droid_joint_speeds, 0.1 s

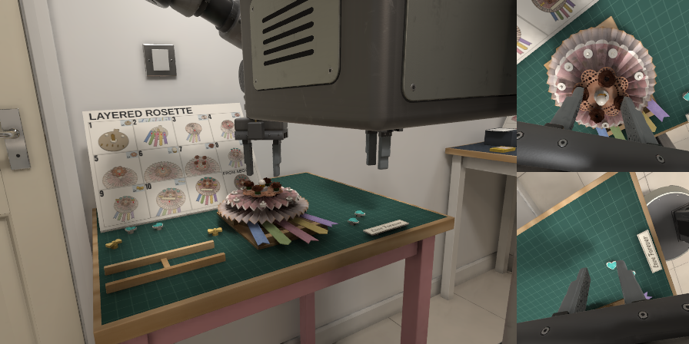R joints 101 37 -116 135 -70 -7 109, 378 -247 123, 0 0 -100, -97 23 0, 38. L joints 101 -5 -116 90 -63 11 -40, 489 -12 115, 0 0 -100, -70 -72 0, 53. Torso joints 756. Base. Camera -167 301 279, 89 -41 -22, -43 -90 -5

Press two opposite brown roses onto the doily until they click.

[0.00, 0.00, 0.00, 0.01, 0.00, 0.00, 0.01, 0.66, -0.07, 0.02, -0.03, 0.05, 0.03, -0.10, 0.02, 0.49, 0.000, 0.000, 0.000, 0.00]
